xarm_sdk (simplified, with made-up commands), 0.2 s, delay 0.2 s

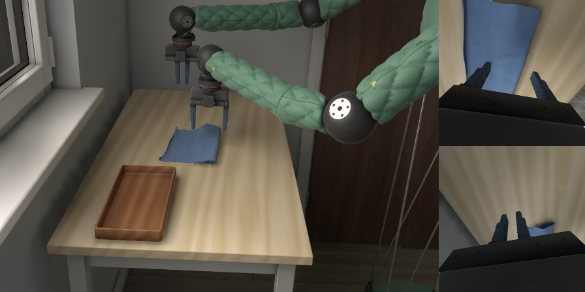R 783 -516 132, 0 0 -100, -98 20 0, 18. L 720 -260 68, 0 0 -100, -98 21 0, 85. Base. Camera 906 1175 677, -14 -90 -42, -99 14 3
right.set_servo_cartesian([782.8, -516.5, 131.8, -179.9, 0.2, -101.7])
right.set_gripper_position(140)
left.set_servo_cartesian([719.5, -259.9, 67.6, -179.7, 0.1, -101.9])
left.set_gripper_position(655)
base.move(0.0, 0.0, 0.0)

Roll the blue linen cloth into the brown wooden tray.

right.set_servo_cartesian([783.0, -519.0, 131.8, -179.9, 0.1, -101.7])
left.set_servo_cartesian([716.8, -261.6, 67.1, -179.9, 0.1, -101.9])
base.move(0.0, -0.1, 0.0)
